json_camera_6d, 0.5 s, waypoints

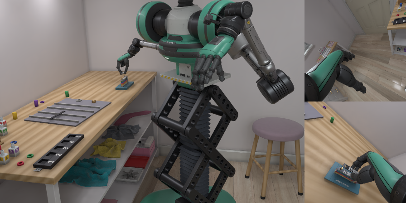R -194 -197 2142, 0 95 33, -97 -8 22, 9, tips 14 35 124, 23 59 125, 6 59 126, -10 43 56, -22 42 51. L 167 -59 945, 4 95 31, 79 -22 58, 96, tips 15 12 123, 21 -106 124, 4 -106 125, -13 -107 122, -28 -104 102. Base. Camera 576, -4 -95 -31
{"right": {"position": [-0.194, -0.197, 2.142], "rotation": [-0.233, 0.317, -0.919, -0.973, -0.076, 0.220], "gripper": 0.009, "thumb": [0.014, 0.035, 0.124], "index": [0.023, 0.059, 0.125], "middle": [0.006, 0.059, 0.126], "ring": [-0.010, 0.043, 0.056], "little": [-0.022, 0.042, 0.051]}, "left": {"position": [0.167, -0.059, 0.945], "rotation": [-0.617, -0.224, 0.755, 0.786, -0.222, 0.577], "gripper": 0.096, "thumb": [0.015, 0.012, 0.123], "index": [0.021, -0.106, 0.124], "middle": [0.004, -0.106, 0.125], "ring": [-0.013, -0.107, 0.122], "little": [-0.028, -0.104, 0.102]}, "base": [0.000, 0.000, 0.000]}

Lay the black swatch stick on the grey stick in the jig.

{"right": {"position": [-0.193, -0.186, 2.145], "rotation": [-0.233, 0.317, -0.919, -0.973, -0.076, 0.220], "gripper": 0.000, "thumb": [0.015, 0.052, 0.118], "index": [0.022, 0.051, 0.123], "middle": [0.005, 0.050, 0.122], "ring": [-0.010, 0.043, 0.055], "little": [-0.022, 0.042, 0.051]}, "left": {"position": [0.167, -0.059, 0.944], "rotation": [-0.617, -0.225, 0.754, 0.786, -0.222, 0.577], "gripper": 0.096, "thumb": [0.015, 0.012, 0.123], "index": [0.021, -0.106, 0.124], "middle": [0.004, -0.106, 0.125], "ring": [-0.013, -0.107, 0.122], "little": [-0.028, -0.104, 0.102]}, "base": [0.000, 0.000, 0.000]}
